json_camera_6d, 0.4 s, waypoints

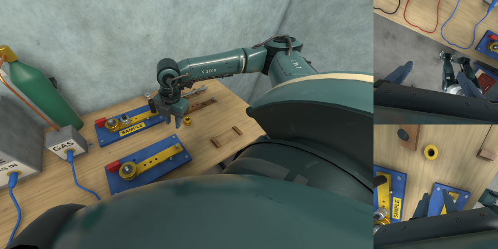R -52 -6 554, 0 65 76, 87 38 -31, 33. L -397 210 67, 0 64 77, 75 -50 42, 110. Base. Head -41 50. Camera 512, 0 -64 -77
{"right": {"position": [-0.052, -0.006, 0.554], "rotation": [0.490, -0.663, 0.567, 0.872, 0.375, -0.314], "gripper": 0.033}, "left": {"position": [-0.397, 0.210, 0.067], "rotation": [-0.657, -0.579, 0.483, 0.754, -0.504, 0.421], "gripper": 0.110}, "base": [0.000, 0.000, 0.000], "head": [-0.715, 0.873]}

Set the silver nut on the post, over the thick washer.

{"right": {"position": [0.028, -0.071, 0.624], "rotation": [0.079, -0.762, 0.642, 0.997, 0.058, -0.054], "gripper": 0.033}, "left": {"position": [-0.397, 0.210, 0.067], "rotation": [-0.657, -0.579, 0.483, 0.754, -0.504, 0.422], "gripper": 0.110}, "base": [0.000, 0.000, 0.000], "head": [-0.714, 0.873]}
